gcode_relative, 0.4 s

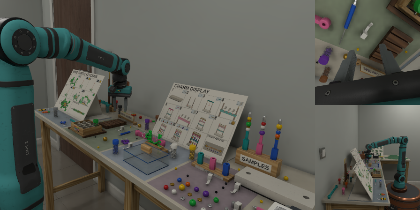R 603 187 926, 13 11 -99, -62 79 1, 44. Base. Camera -167 -714 1233, 74 63 -23, 65 -76 5

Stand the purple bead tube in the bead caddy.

G91 G1 X78.1 Y-46.8 Z-18.5 A-4.0 B4.7 C-1.4 S43.9
